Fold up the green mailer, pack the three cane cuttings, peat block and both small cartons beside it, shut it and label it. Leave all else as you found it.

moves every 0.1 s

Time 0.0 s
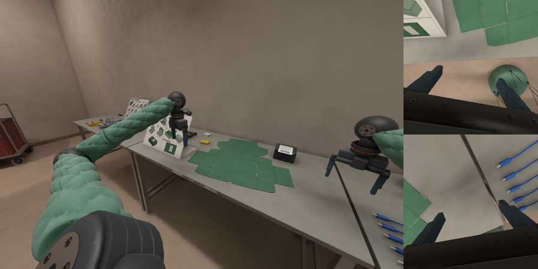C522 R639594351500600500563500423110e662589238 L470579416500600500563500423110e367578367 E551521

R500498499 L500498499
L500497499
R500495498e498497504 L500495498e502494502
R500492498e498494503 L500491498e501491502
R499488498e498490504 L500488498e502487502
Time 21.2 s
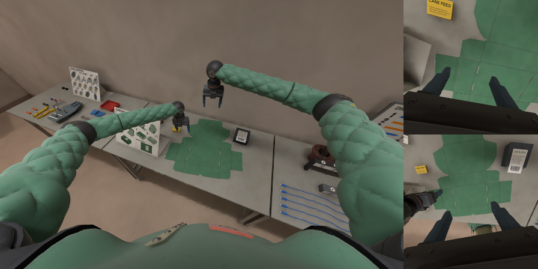C551 R518636411498600500600502493080e625584344 L466697419505600499598494483080e373608334 E500550

R527551497500502501500 L501510503
R527553497501502500500 L501510503
R528555497501502500500 L501511503
R528557497500502501500 L501510503
R529559497500503501500 L501511503
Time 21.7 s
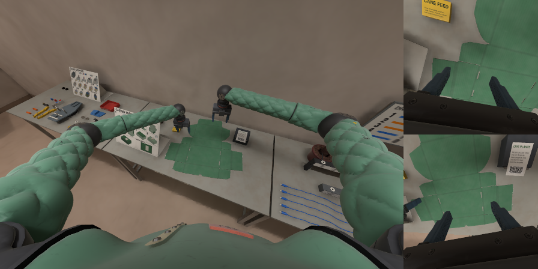C551 R533667411497600500599503489080e634598334 L466704421505600499598495483080e376611335 E500550

R528558497 L501512503
R528558497501502501500 L501512503
R528557497501502501500e502521487 L500511504
R529558496500502500500 L501511504
R528557497500503500500 L501511503
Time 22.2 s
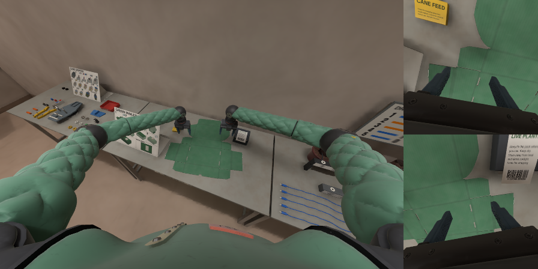C551 R548700409495600500599504485080e638610324 L466711424505600499598494483080e380615335 E500550

R528557497501503501500 L500511503e517505506
R520540497 L499508502
R508515498
hold
hold
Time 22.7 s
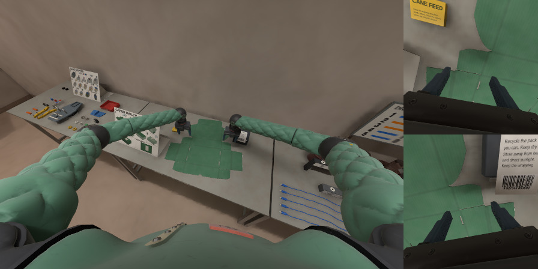C551 R555715409494600501598506482080e639617319 L466714424505600499598495483080e382616336 E500550

hold
hold
R499498499
R498497499 L499498500
R497496499 L498498500
R498497499
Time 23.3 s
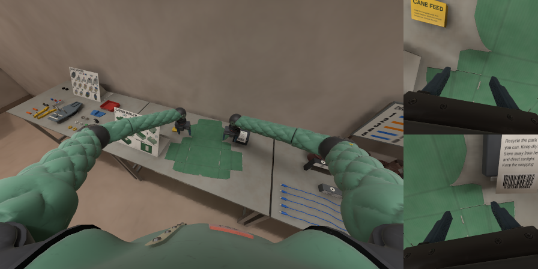C551 R554714409495600501598505482080e639617319 L466714425505600499598495483080e382616336 E500550

hold
hold
R499517498 L499517498
R499535498e480516505 L498535497
R499542498 L498542496
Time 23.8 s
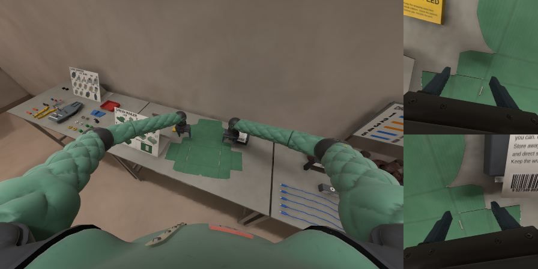C551 R554724409495600501598506482080e636620320 L466724425505600499598494483080e385619336 E500550

R499538499 L498538498501500501500
R499528497 L499527497
R499514498 L499514498
R499506498 L499506499
R500505498 L500505498
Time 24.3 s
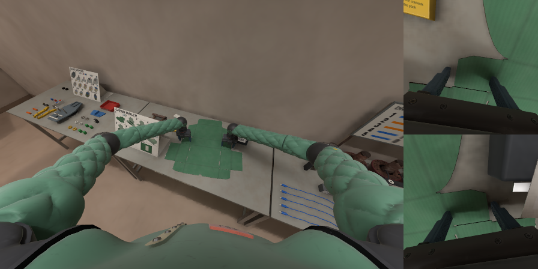C551 R554735408495600501598506482080e631626319 L465735424504600499598495483080e391625334 E500550

hold
hold
R493503501 L508503498500500499500e516503505
R488502502 L515503497
R488498502500499502500 L516498497
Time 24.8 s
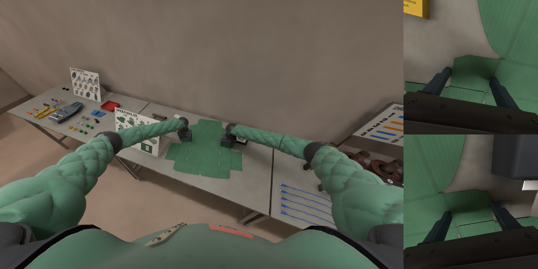C551 R553736410496600500598504482082e629627321 L468736425503600500598497483082e393625336 E500550

R492491501500499504500 L509492497499500496500
R491483501501500506500 L508484497499500493500
R489476499502500508500e505496500 L510477496499501492500
R485473499502500509500e504495501 L514474495499501491500
R481474501502500509500 L518475494499500491500
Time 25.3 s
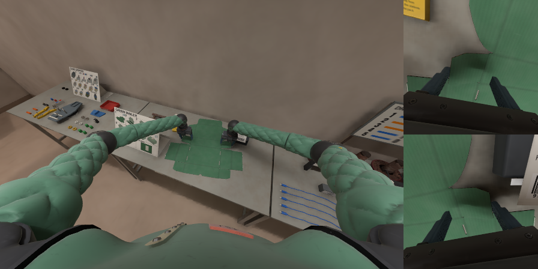C551 R551726409488599502598512482082e634623319 L470726424512599499598488483083e388623334 E500550

R475478502 L523479494499500493500
R471484503501499505484 L529485493498501495484
R465491504 L534492493e521503508
R461499505500500505462 L538500492499500496461e524507507
R458511505501499507500 L541513491498501493500e527515503
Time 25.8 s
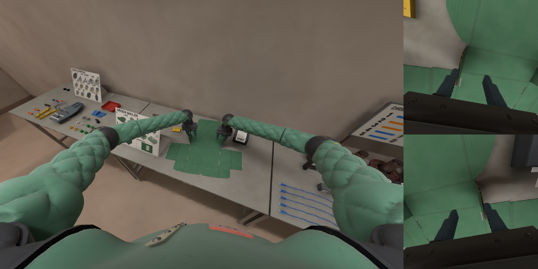C550 R540716415487599503598513482053e629622328 L481715425512599499598488483051e391620341 E500550

R464526504501499509471 L535527492497501491473
R473537503500500508500 L526538493498500491500
R481538501501500507500 L518540495499500493500
R481520500502500507500 L518522494500500493500
R489512496502500505500e485509499 L510512492500500495500
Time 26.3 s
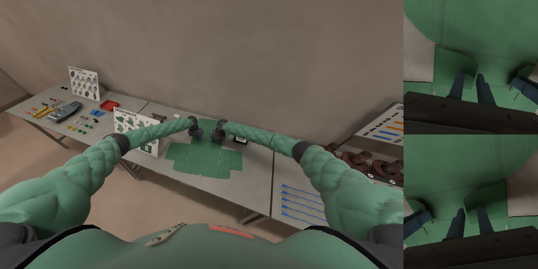C551 R525730413475597503595525483024e619630322 L496731418525597495595475483024e400629333 E500550

R493509494502500503500 L505508492501500497500
R496505497 L502505495501500498500
R498505499500500501503 L501506498500500499503
R498504501
hold
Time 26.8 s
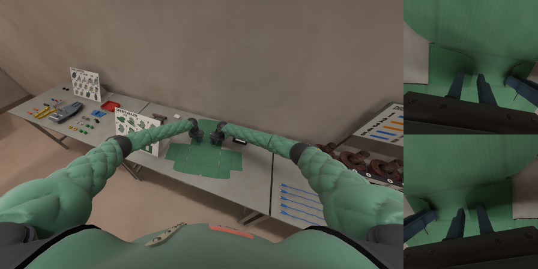C551 R524732415473596504595528483024e617632325 L497732420527596496595473483027e402632336 E500550

L500505501500500500495
R499504501500500500503
R498504501501500500503 L501505500500500499500
R498504500501500500503
R500504500500500501494
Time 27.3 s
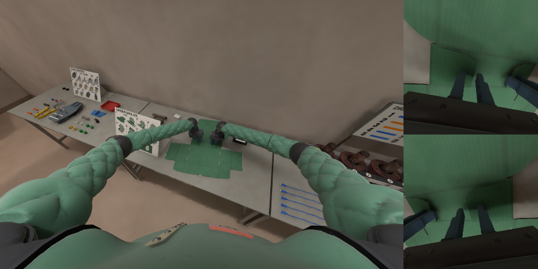C551 R523732415474596504595527483027e617632325 L497732420526596495595473483022e403632336 E500550

R500504500500500501500
hold
hold
R499482500500500499500 L501483499500500500500
R500461497500500498500 L499463497501500501500e489484508
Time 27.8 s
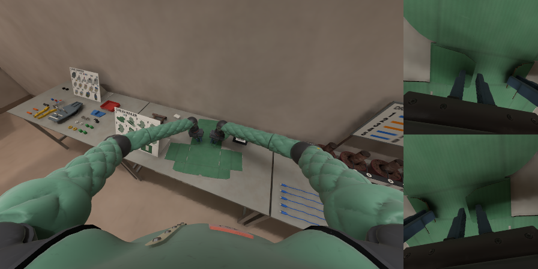C551 R524728414475597504595526483021e618631324 L497728419526597495595474483022e401631335 E500550

R504453486500500498500 L492454488501500503500
R507462470500500497500e523485496 L484461474501500503500
R509479457500500496500e522492491 L478478462501500503500
R510493451499500497540e520498486 L473494458500500503540
R511502449499500497540e519502483 L471503456500500503540
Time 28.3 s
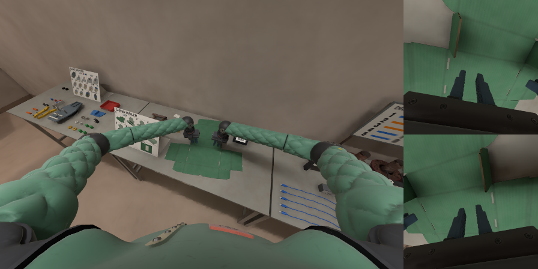C551 R528715395480598504596520482025e634624319 L486715403520598497596480483024e381623331 E500550

R512505452499500497540e517503483 L471505458500500503540
R514509451498500496540e517503482 L469509458500501504540
R516509452499500496522e516502483 L468509461500501505524
R517511452499500495500 L468511462500500505500
R519512452499500495500 L466512461500500505500
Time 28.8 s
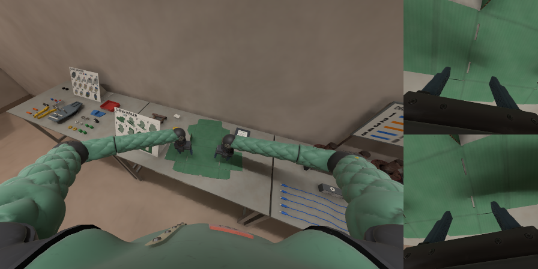C551 R537720369488599503598512482080e646624307 L469721381512599498598488482080e364622319 E500550

R519513453499500495500 L466513462501500505500
R519516455499500495500e510503485 L467516464501500505500
R514525464499500496500 L475526471500500504500
R509534474499500497500 L482534479e500510491
R504528487 L492527490500500501500e506509498
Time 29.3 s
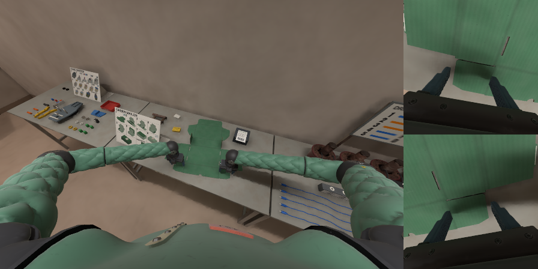C551 R544732351495600501598505482080e651628299 L456732367505600499598495482080e354624310 E500550

R500516497 L499516496
R493506500 L508506498
R487502501 L513504496
R486497501500499503500 L514499496499500497500
R491491500501499505500 L508493498499500496500
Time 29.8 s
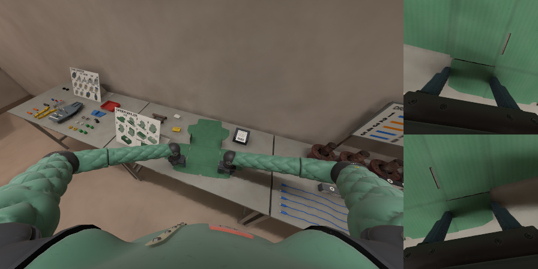C551 R542735351496600500598504482082e648630300 L458735366504600499598496483083e357626310 E500550

R491483500501500507500 L508485498499500494500
R489477500502500508500 L510478496499500492500
R486474500502500509500 L514474495499501490500
R482474501502500509500e503494503 L518475494499501490500e497494501
R477479502501500507500 L524479494
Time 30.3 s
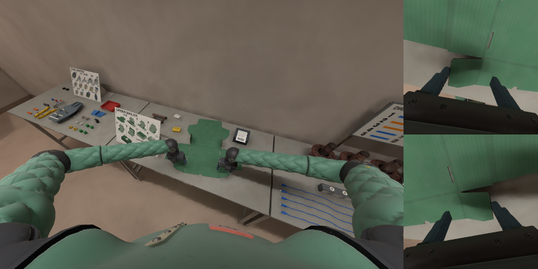C551 R539723352487599503598513482082e653626299 L461724366513599499598487483083e352622309 E500550

R472484503500500505483 L529485493499500495483
R467491504 L534492492
R462499505501500506461 L538501491498501495461
R461510505501499509500 L541512490498501492500
R464525505501499510466e480521503 L538527491497501489470
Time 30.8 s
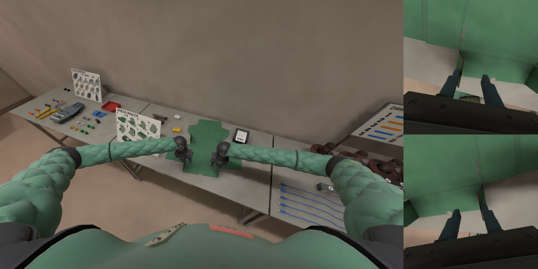C550 R523716358485599503597516483028e644629309 L477719365514599498597486483034e359624318 E500550

R472536504501500509500e483522498 L529536493497501490500
R479537502501501508500e485520495 L524521497499500491500
R483522499502500508500 L518518494500500493500
R490516497503500506500 L512515493501500494500e509509498
R494511496 L507511494
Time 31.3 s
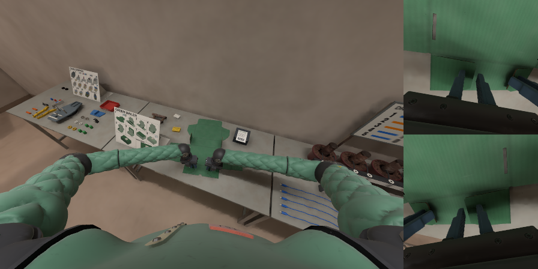C551 R514731355474596505595527483024e637637303 L486732360526596496595473483024e365633311 E500550

R496507499 L502508497500500499503
R498504501500500501503
hold
L500506499499500500495
hold
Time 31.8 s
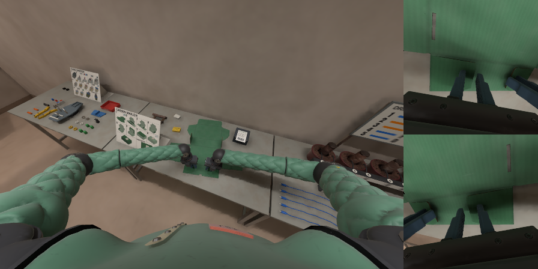C551 R513732356473596505595527483027e637638304 L487732362526596496595474483022e366633313 E500550

R500504500500500500495 L501506498500500499500
hold
hold
R498478499500500499508 L501479500500500501500
R500454497500499497500e506483511 L502454502500501502500
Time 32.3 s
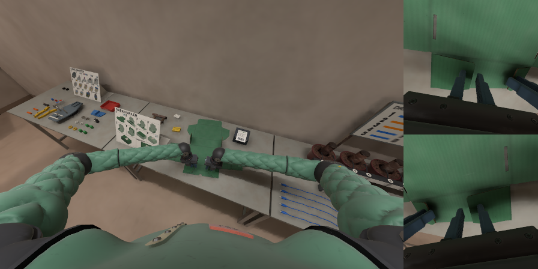C551 R513726356475597504595525483030e637637304 L487726361525597496595475483022e365632313 E500550

R504444492502499495500e510478512 L502451511503509501500
R510450485505500492500e511481507 L503464517505519501540
R519472477513502488500 L504479521506526501540
R528491471522503485500 L505487525507531500540
R533502467527503483500 L507495527507533499533
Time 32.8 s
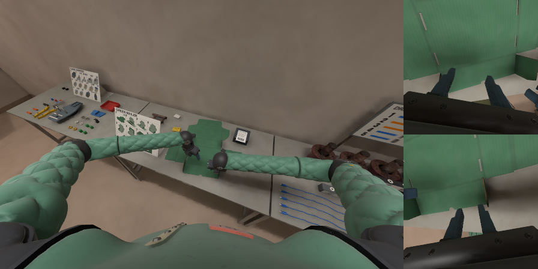C551 R523710345495596528598509484030e645631302 L489713372523597496579479442064e367622322 E500550

R531506471525503484500e505512480 L507498527507533499500e520488524
R522521489517502489500e499511489 L509502526508534500500e523489524
R510534511507501496497e492509499 L511505523508533500500e524493522
R503532516501500499500 L515511519508533499500e527498519
R502519510500500499497 L517514516508533499500
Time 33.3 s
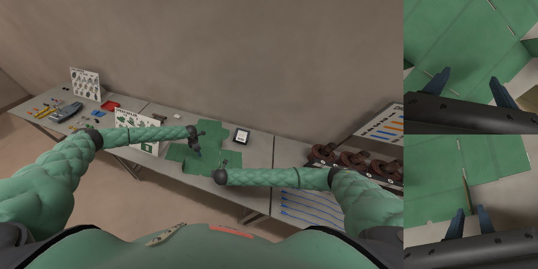C551 R531723344508588546599500483024e644636296 L495717385521598496528490404081e377617333 E500550

R501508503500500500500 L518516510508533500500
R500501499500500500497 L517519505508531500500
L516530503506524499500
R499498499500500500497 L513540503504515499500e532518504
L508533501502508500500
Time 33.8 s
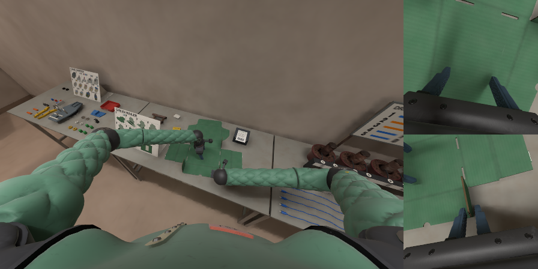C551 R531724345508588546599500483018e644637297 L503731388520598496485500401081e391621338 E500550

R499500500500500500497 L501516500
L498509499
R499499498500500500497 L498508499
L498509499
R499499500500500500497
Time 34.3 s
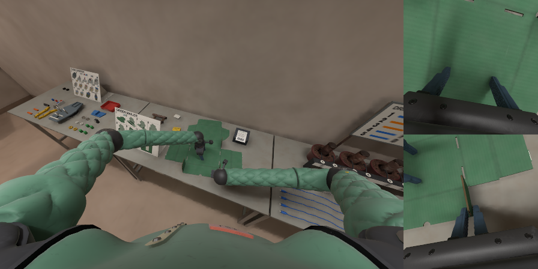C551 R531724345508588546599500483012e644637297 L504735390520598496482500402081e394623339 E500550

hold
R499499501500500500497
hold
R500498501498500500500
R501494505489500501500
